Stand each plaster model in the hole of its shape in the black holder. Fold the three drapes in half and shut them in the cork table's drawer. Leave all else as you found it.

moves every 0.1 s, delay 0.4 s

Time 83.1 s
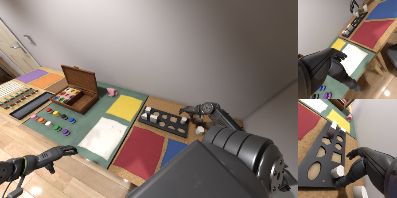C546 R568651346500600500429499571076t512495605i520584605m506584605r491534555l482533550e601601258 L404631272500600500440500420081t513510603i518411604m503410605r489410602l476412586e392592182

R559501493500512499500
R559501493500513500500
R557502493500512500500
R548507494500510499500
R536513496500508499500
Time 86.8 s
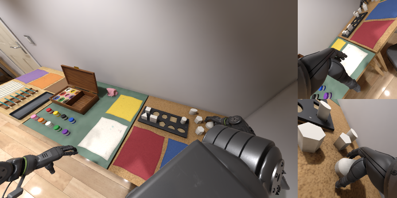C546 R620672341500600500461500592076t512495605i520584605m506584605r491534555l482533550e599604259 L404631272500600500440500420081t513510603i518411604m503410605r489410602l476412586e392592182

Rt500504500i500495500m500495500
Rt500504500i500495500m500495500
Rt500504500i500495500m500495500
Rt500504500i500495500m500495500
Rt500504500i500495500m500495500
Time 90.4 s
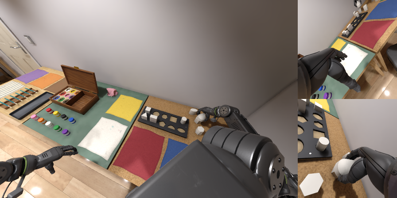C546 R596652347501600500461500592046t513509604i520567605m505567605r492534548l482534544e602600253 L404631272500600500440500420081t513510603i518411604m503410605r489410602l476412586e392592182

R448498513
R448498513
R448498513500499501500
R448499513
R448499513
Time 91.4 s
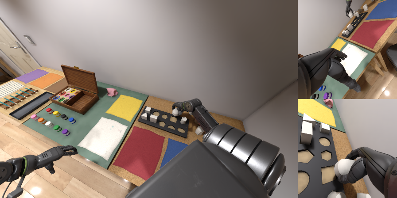C546 R551652359500600500461500592046t513509604i520567605m505567605r492534548l482534544e589611268 L404631272500600500440500420081t513510603i518411604m503410605r489410602l476412586e392592182

R450501512
R453503511
R466509508
R481514504t500516498r500501499l500501499
R493518501
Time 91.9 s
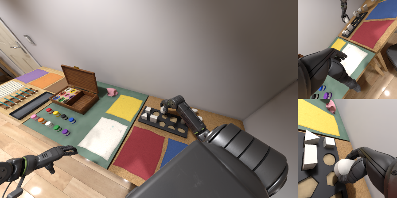C546 R529652365500600500461500592046t513509604i520567605m505567605r492534548l482534544e577617279 L404631272500600500440500420081t513510603i518411604m503410605r489410602l476412586e392592182

R499519499
R501520499
R501520499
R500517499
R501513499
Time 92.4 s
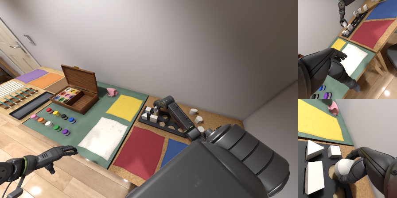C546 R518657368500600500461500592046t513509604i520567605m505567605r492535547l482535543e567620284 L404631272500600500440500420081t513510603i518411604m503410605r489410602l476412586e393592181

R501507499
hold
hold
hold
hold
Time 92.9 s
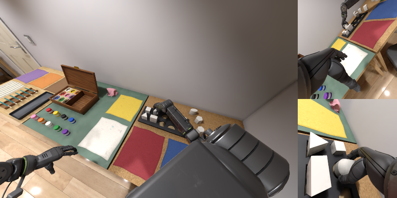C546 R518665368500600500460500592046t512509604i520567605m505567605r492535547l482535543e565620283 L404631272500600500440500420081t513510603i518411604m503410605r489410602l476412586e393592181

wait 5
R500500501
R500501501
R500501501
R500502500
R500502500
R501504499
R501504499
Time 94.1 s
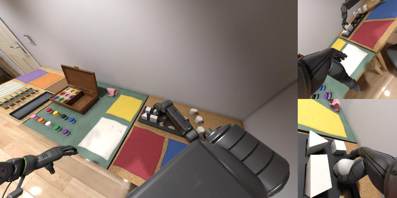C546 R517666369500600500460500592046t512509604i520567605m505567605r492535547l482535543e565621283 L404631272500600500440500420081t513510603i518411604m503410605r489410602l476412586e392592182

R501505499
R500505499
R500505499
hold
hold
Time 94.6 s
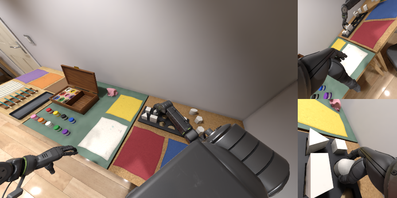C546 R517668369500600500460500592046t512509604i520567605m505567605r492535547l482535543e564621283 L404631272500600500440500420081t513510603i518411604m503410605r489410602l476412586e392592182

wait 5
R501501500t501508500i499496500m500496500
Rt500499500i500499500m500499500
Ri500501500m500501500
Rt500499500i500502500m500502500
Rt500499500i500503500m500503500
Rt500498500i500504500m500504500
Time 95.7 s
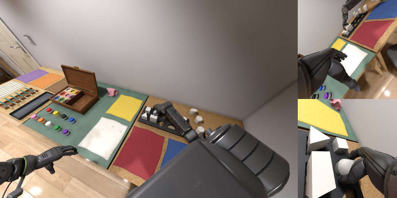C546 R517669369500600500461500592046t512509604i520567605m505567605r492535547l482535543e564621283 L404631272500600500440500420081t513510603i518411604m503410605r489410602l476412586e392592182

Rt500493500i500511500m500511500r500500502l500500502
Rt500493500i500512500m500512500r500499503l500499502
Rt500496500i500511499m500510500r500499506l501498505
Rt500501500m500507500r500499505l500499503
Rt500501500i499500500m500502501r500499505l501499505
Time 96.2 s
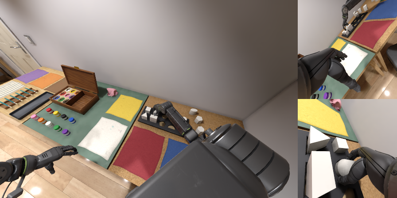C546 R517670369500600500460500592051t512505605i520568605m505569605r492535547l482535543e564621283 L404631272500600500440500420081t513510603i518411604m503410605r489410602l476412586e392592182

Rt500507501i500494501m500495501r500500502l500500502
Rt501513500i500491501m500491500r500501498l500501499
Rt501515500i500491501m500490500r500500497l501500498
Rr500500498l501501498
Rt500506500i500498500m500499500r500500498l501501498
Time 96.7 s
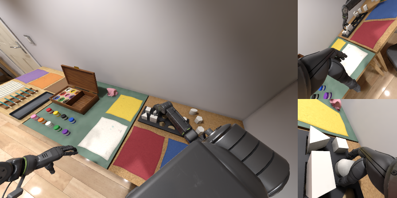C546 R517670369500600500460500592068t512500605i520581605m505580605r492534554l482533548e564621283 L404631272500600500440500420081t513510603i518411604m503410605r489410602l476412586e392592182

Rt500501500i500498500m500498500r500500498l500500498
Rt500497499i500500499m501500500r500501498l500500499
Rr500500501l500500501
Rt500498500r500500502l500500502
Rt500495500i500505500m500508500r500500503l500499503
hold
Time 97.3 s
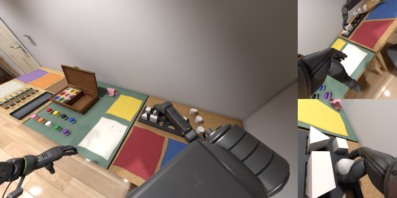C546 R517669369500600500460500592050t513509605i520572606m505570605r492534551l482534545e564621283 L404631272500600500440500420081t513510603i518411604m503410605r489410602l476412586e392592182

Rt500495500i500504500r500500502
Rt500496500i500503500m500505501l500500501
Rt500495500i500504500m500506501r500500502l500500502
hold
Rm500506500
Rm500505500
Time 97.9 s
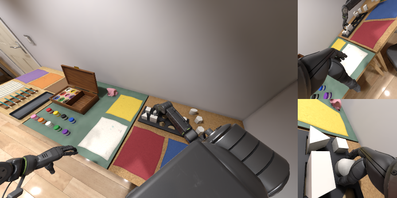C546 R517670369500600500460500592063t513501604i520578605m505576604r492534554l482533549e564621283 L404631272500600500440500420081t513510603i518411604m503410605r489410602l476412586e392592182

Rm500505500
Rm500505501
Rm500505501
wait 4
Rm499502500
hold
hold
R501495500t500505500i500496500m500497500
R501489500m500495500
R501479500
R501473499t500504500i500498500m500499500
R501468499t499500500i500499500m500499500
R502468498t500499500
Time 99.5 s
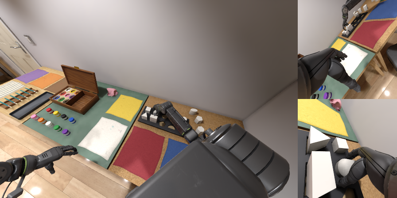C546 R517669369500600500460500592069t513499604i520580605m505582605r492534556l482533550e564621283 L404631272500600500440500420081t513510603i518411604m503410605r489410602l476412586e393592182

R512472494500502500500
R524478488499504500500
R537486481499505500500
R545493476500506500500
R549497474500507500500
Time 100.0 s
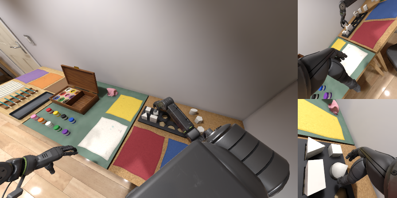C546 R518659369500600500461500592061t512503605i520576605m505577605r492534556l482533550e566620284 L404631272500600500440500420081t513510603i518411604m503410605r489410602l476412586e392592182

R551499473500507499500e526495463
R551500473499507499500
R551500473499507499500
R552500473499508500500
R552500473500508500500
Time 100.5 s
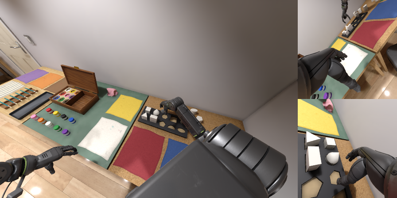C546 R532653361499600500467500595062t513502604i520576605m505577605r492534556l482533550e577618275 L404631272500600500440500420081t513510603i518411604m503410605r489410602l476412586e392592182

R552500473500507500500
R551500473500507499500
R551500473500507499500
R551500473499508499500
R551499473500507499500
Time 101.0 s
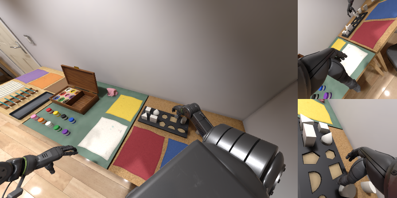C546 R554652350499600499478500598062t513502604i520576605m505577605r492534556l482533550e587614258 L404631272500600500440500420081t513510603i518411604m503410605r489410602l476412586e392592182

R551499473500507500500
R551500473500507500500
R549501474500507500500
R538509480499506499500
R525516486
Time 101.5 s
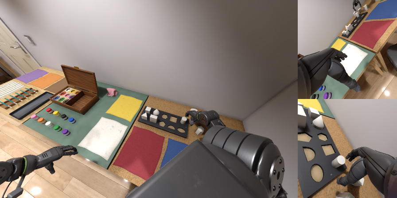C546 R575652339500600499488501599062t513502604i520576605m505577605r492534556l482533550e593607243 L404631273500600500440500420081t513510603i518411604m503410605r489410602l476412586e392592182

R512519493
R505517497500501500500
hold
hold
R500501499
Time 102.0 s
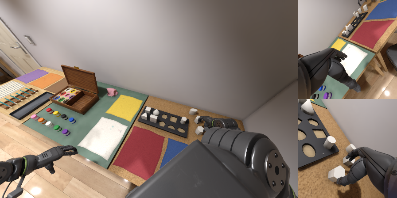C546 R592654330500600499497501600062t513502604i520576605m505577605r492534556l482533550e596601233 L404631273500600500440500420081t513510603i518411604m503410605r489410602l476412586e392592182

hold
hold
hold
hold
hold
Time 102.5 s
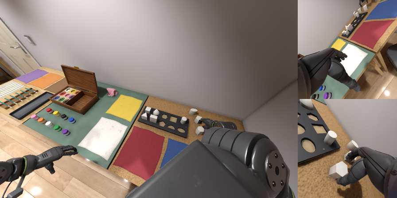C546 R594659329500600499498501600062t513502604i520576605m505577605r492534556l482533550e595602233 L404631273500600500440500420081t513510603i518411604m503410605r489410602l476412586e392592182

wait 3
R500504500
R500508500
R500514500501499500500
R500517500
R500517500
R500514500
hold
hold
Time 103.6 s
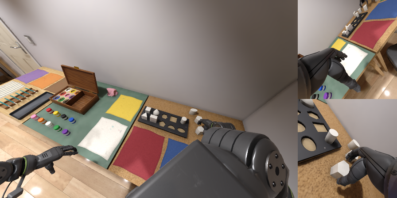C546 R594661329500600499498501600062t513502604i520576605m505577605r492534556l482533550e594603233 L404631273500600500440500420081t513510603i518411604m503410605r489410602l476412586e392592182

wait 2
Rt500505500i500495500m500495500
hold
Rt500505500i500495500m500495500
Rt500505500i500495500m500495500
Rt500504500i500495500m500495500
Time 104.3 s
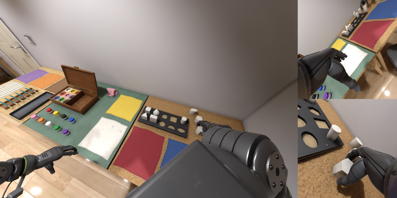C546 R594667329500600500497500600062t513502604i520576605m505577605r492534556l482533550e593604234 L404631273500600500440500420081t513510603i518411604m503410605r489410602l476412586e392592182

Rt500504500i500495500m500495500
Rt500504500i500495500m500495500
Rt500504500i500495500m500495500
Rt500504500i500498500m500495500
Rt500499500i500501500m500498500
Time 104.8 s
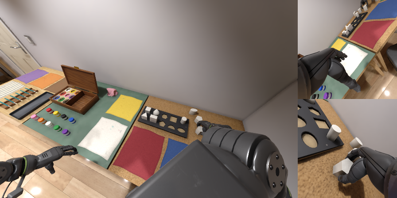C546 R594667329500600500497500600046t513510605i520568605m505569605r492534556l482533550e593604234 L404631273500600500440500420081t513510603i518411604m503410605r489410602l476412586e392592182

Rt500506499i500498499m500498499r500500499l500500499
Rt501512498i500494499m500496498r500500497l500500498
Rt501516497i499492499m500493498l501500498
Rl501500498
Rt501515498i499492499m500492498r499500498l501500498
Rr499500498
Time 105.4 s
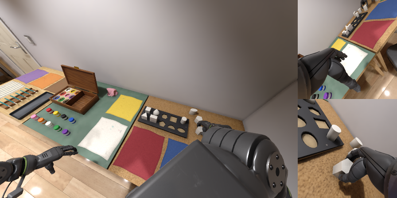C546 R594667329500600500497500600040t513512605i520564605m505564605r492534555l482533550e593604234 L404631273500600500440500420081t513510603i518411604m503410605r489410602l476412586e392592182

Rr500500498l500500498
hold
Rr500500498l500500498
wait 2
R500495500r500501498l500501499
R500488500
R500479500
R500472499
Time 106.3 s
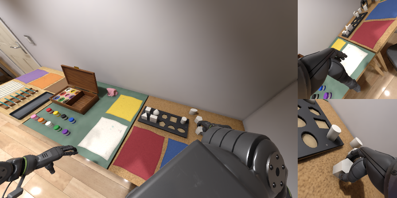C546 R594667329500600500497500600037t513514605i520563605m505563605r492534549l482533545e593604234 L404631273500600500440500420081t513510603i518411604m503410605r489410602l476412586e392592182

R500468499r500501499l500501499
R499466500501499500500
R493468503500497500500
R485472507500495500500
R473481514500492500500
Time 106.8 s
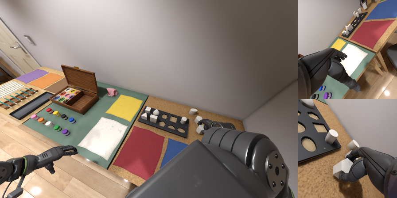C546 R594660329500600500497500600037t513514605i520563605m505563605r492535548l482534544e594602233 L404631273500600500440500420081t513510603i518411604m503410605r489410602l476412586e392592182

R463490520500489500500
R457496524500487500500
R454499525500486500500
R454499525500485500500
R454499524500485501500
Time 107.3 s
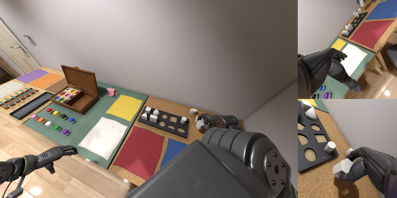C546 R588648332500600500491500600037t513514605i520563605m505563605r492536547l482535543e598599234 L404631273500600500440500420081t513510603i518411604m503410605r489410602l476412586e392592182

R454499524500486501500
R454499524501486501500
R454499525501486500500
R454498525501486500500
R454499524500486500500
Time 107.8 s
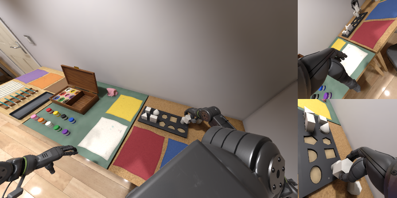C546 R571648342501600500472500596037t513514605i520563605m505563605r492536547l482535543e599603249 L404631272500600500440500420081t513510603i518411604m503410605r489410602l476412586e392592182

R454499524500485501500
R455501524500485501500
R458503522500486501500
R469508516501490501500
R482513509
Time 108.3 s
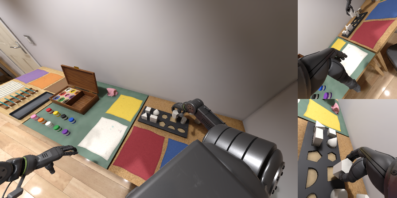C546 R549648354501600500451500587037t513514605i520563605m505563605r492536547l482535543e597605267 L404631272500600500440500420081t513510603i518411604m503410605r489410602l476412586e392592182

R493517503
R498519500
R500520499500500500500
R500519499
R500516500
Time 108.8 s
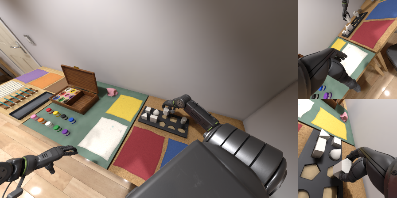C546 R535652361500600500438500578037t513514605i520563605m505563605r492536547l482535543e591606281 L404631272500600500440500420081t513510603i518411604m503410605r489410602l476412586e392592181

R500512499
R500507499
hold
hold
hold
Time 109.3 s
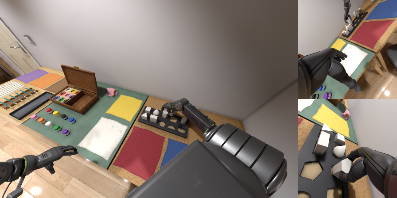C546 R535659362500600500438500578037t513514605i520563605m505563605r492536547l482535543e588609281 L404631272500600500440500420081t513510603i518411604m503410605r489410602l476412586e392592182

Rt500515497
R501499499
hold
hold
hold
hold
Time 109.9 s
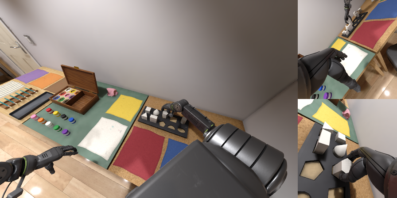C546 R535661362500600500438500578037t513514604i520563605m505563605r492536547l482535543e588609280 L404631272500600500440500420081t513510603i518411604m503410605r489410602l476412586e392592182

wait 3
R500500500499500501500
R499500501499500502500
R499501501
R500501500
R500502499
R500503499
R500504499
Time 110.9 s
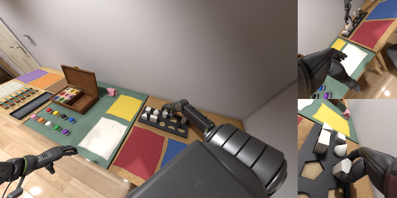C546 R534661362499600499438500578037t512514604i520563605m505563605r492536547l482535543e588609281 L404631272500600500440500420081t513510603i518411604m503410605r489410602l476412586e392592182

R500505499
R500504499
R500504499e495503499
Re496503499
hold
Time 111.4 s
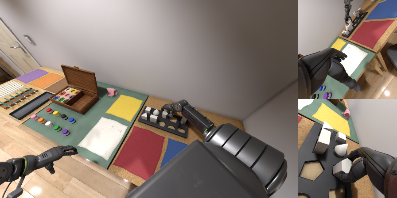C546 R534663362499600499438500578037t512514604i520563605m505563605r492536547l482535543e587610281 L404631272500600500440500420081t513510603i518411604m503410605r489410602l476412586e392592182

hold
R501499500
hold
Rt502516498m500493499
hold
hold
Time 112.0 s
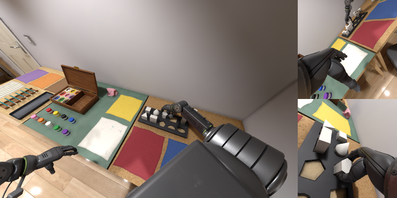C546 R534665362499600499438500578037t512514604i520563605m505563605r492536547l482535543e586611280 L404631272500600500440500420081t513510603i518411604m503410605r489410602l476412586e392592182

Rt501508499i500496500m500496499
Rt499500500i500499500m500500499
Rt499499500i500501500m500501500
Rt499498500i500501500m500502500
Rt500498500i500502500m500502500
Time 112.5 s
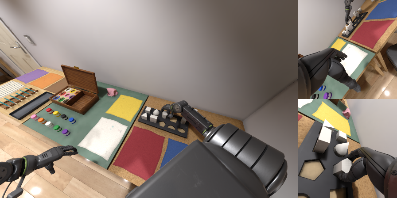C546 R534665362499600499438500578037t513514605i520563605m505563606r492536547l482535543e586611281 L404631272500600500440500420081t513510603i518411604m503410605r489410602l476412586e392592182

Rt500498500i500503500m500503500
Rt500494500i500507500m500507500r500500502l500500501
Ri500507500r500499503l501498505
Rr500498506l500499503
hold
Rr500500503l500500501
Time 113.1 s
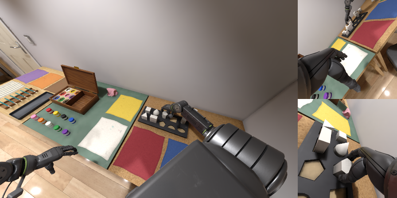C546 R534665362499600499438500578045t513510605i520567606m505567605r492536547l482535543e586611281 L404631272500600500440500420081t513510603i518411604m503410605r489410602l476412586e392592182

Rr500500502
hold
Rr500500502l500500501
Rt500501500l500500501
Rl500500501
R500499499t500496500i500504500m500505500l501499502
R500494499t500495500i500505500m500506500
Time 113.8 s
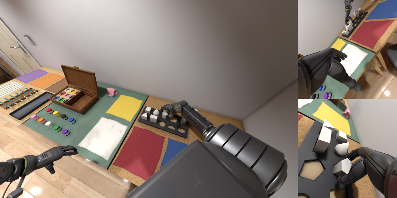C546 R534665362499600499438500578055t512505605i520573606m505572605r492534555l482533548e586611281 L404631272500600500440500420081t513510603i518411604m503410605r489410602l476412586e392592182

R500488499l500500501
R501479499
R503474499
R514474497500503500500
R527479495499506500500
R541487493500508500500
R550494492500510500500
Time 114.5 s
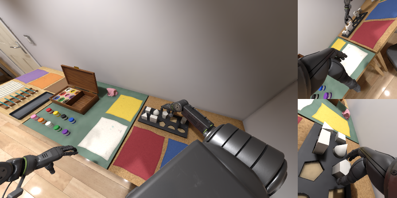C546 R534661362499600499438500578064t512501605i520578606m505578605r492534556l482533550e587610281 L404631272500600500440500420081t513510603i518411604m503410605r489410602l476412586e392592182

R555498491500511499500
R557499491500512499500
R557500490500512499500
R556500490500512499500
R556500490500511499500
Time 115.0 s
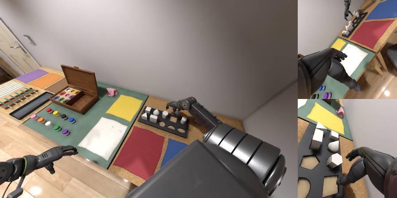C546 R546654360498600500445500583065t512501605i520578606m505578605r492534556l482533550e594605276 L404631272500600500440500420081t513510603i518411604m503410605r489410602l476412586e392592182

R557500491500511499500
R557500491500512499500
R557500491500512499500
R556500490500512499500
R553502491500511499500
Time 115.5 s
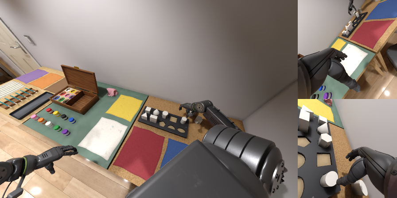C546 R568653357499600500458500591065t512501605i520578606m505578605r492534556l482533550e601601265 L404631272500600500440500420081t513510603i518411604m503410605r489410602l476412586e392592182

R540510493500508499500
R524518495500505499500
R510519498
R503516498
R501510499
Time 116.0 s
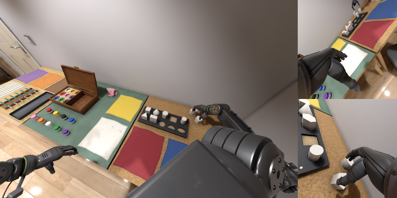C546 R594654353499600500476500597065t512501605i520578606m505578605r492534556l482533550e604598258 L404631272500600500440500420081t513510603i518411604m503410605r489410602l476412586e392592182

hold
hold
hold
hold
hold
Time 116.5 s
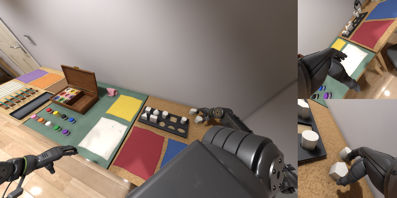C546 R600661352500600500480500598065t512501605i520578606m505578605r492534556l482533550e602599258 L404631272500600500440500420081t513510603i518411604m503410605r489410602l476412586e392592182

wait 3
R500503499
R500507500
R499512500
R499516500
R499516500
R500512500
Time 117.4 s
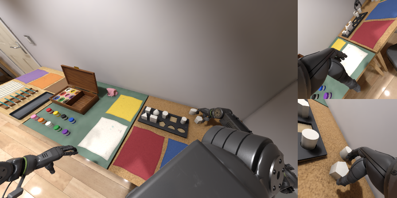C546 R600661352500600500480500598065t512501605i520578606m505578605r492534556l482533550e602599258 L404631272500600500440500420081t513510603i518411604m503410605r489410602l476412586e392592182

R500507500
hold
hold
hold
Rt500501500i500498500m500497500
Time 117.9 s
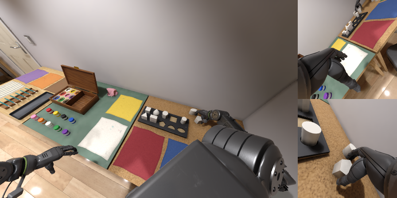C546 R600668352500600500480500598065t512501605i520578606m505578605r492534556l482533550e601602260 L404631272500600500440500420081t513510603i518411604m503410605r489410602l476412586e392592182

Rt500503500i500496500m500495500
Ri500496500
Rt500503500i500496500m500495500
Rt500503500i500496500m500495500
Ri500496500m500495500
Rt500503500i500496500m500495500
Ri500495500m500495500
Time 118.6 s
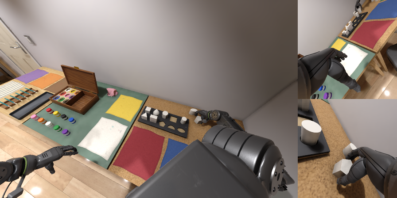C546 R600668353500600500480500598059t513503605i520574606m505574605r492534556l482533550e600602260 L404631272500600500440500420081t513510603i518411604m503410605r489410602l476412586e392592182

Rt500503500i500495500m500495500
Rt500503500i500495500m500495500
Rt500503500i500495500m500495500
Rt500503500i500494500m500494500
Rt500499500i500494500m500499500
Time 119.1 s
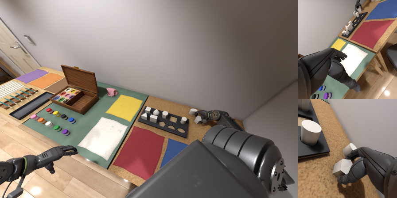C546 R600668353500600500480500598048t513507605i520568606m505566606r492534556l482533550e600602260 L404631272500600500440500420081t513510603i518411604m503410605r489410602l476412586e392592182

Rt500503499i500498499m500498499
Rt501511499i499497499m500496498r500500498l501500499
Rt501513499m500495498l501500498
Ri499496499r500500497
Rt500512499i499494499m500494499l500500498
